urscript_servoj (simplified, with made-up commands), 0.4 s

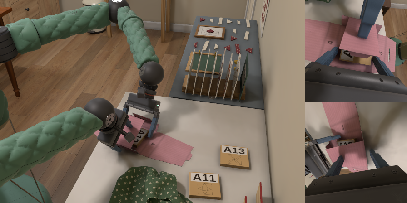R joints 104 31 -104 111 -77 47 81, 705 93 44, 5 53 -85, -9 -84 -53, 80. L joints 99 56 -104 111 120 -58 -52, 714 176 17, -6 -57 -82, -99 11 0, 106. Torso joints 460. Camera 1096 -619 765, -30 76 -58, 93 37 0
right: servoj([1.8096, 0.5401, -1.8213, 1.9302, -1.3462, 0.8260, 1.4181])
right: rq_move(70)
left: servoj([1.7342, 0.9845, -1.8074, 1.9391, 2.0882, -1.0135, -0.9082])
left: rq_move(8)
set_torso([0.460])

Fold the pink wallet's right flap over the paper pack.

right: servoj([1.8094, 0.5385, -1.8212, 1.9297, -1.3474, 0.8245, 1.4198])
left: servoj([1.7333, 0.9849, -1.8089, 1.9398, 2.0836, -1.0122, -0.9075])
